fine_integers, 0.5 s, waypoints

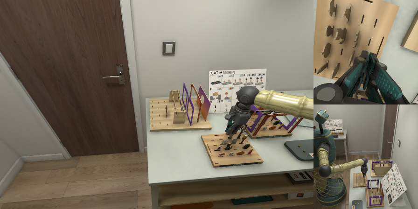R 573 -497 94, 0 0 -100, 100 -8 0, 2. Base. Camera 136 -15 673, 78 -13 -61, -16 -99 0
57253,-49741,9385,-23022,-21346,61,239,0,0,0

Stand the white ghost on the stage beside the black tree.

57237,-49750,8154,-23062,-21361,20,2,6,16,5
